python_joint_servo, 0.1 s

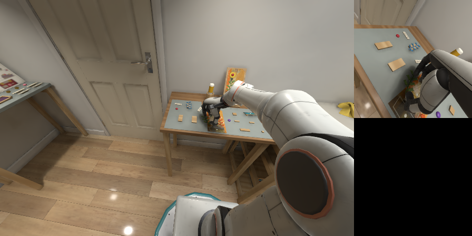R joints 5 -4 117 17 45 -61, 575 37 21, -2 -1 -100, 90 43 -2, 35, tips 21 28 162, 22 105 164, 9 62 106, -14 57 94, -30 55 85. Torso joints 247. Base. Camera 23 166 536, 72 9 -69, 12 -99 0
arm.servo_j([0.092, -0.062, 2.039, 0.299, 0.780, -1.056])
arm.gripper.move(0.035)
arm.move_thumb(0.021, 0.028, 0.162)
arm.move_index(0.022, 0.105, 0.164)
arm.move_middle(0.009, 0.062, 0.106)
arm.move_ring(-0.014, 0.057, 0.094)
arm.move_little(-0.030, 0.055, 0.085)
torso.move(0.247)
base.move(0.000, 0.000, 0.000)

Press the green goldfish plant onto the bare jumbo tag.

arm.servo_j([0.041, -0.065, 2.039, 0.190, 0.704, -0.789])
arm.gripper.move(0.034)
arm.move_thumb(0.022, 0.028, 0.162)
arm.move_middle(0.009, 0.061, 0.106)
arm.move_little(-0.030, 0.055, 0.084)
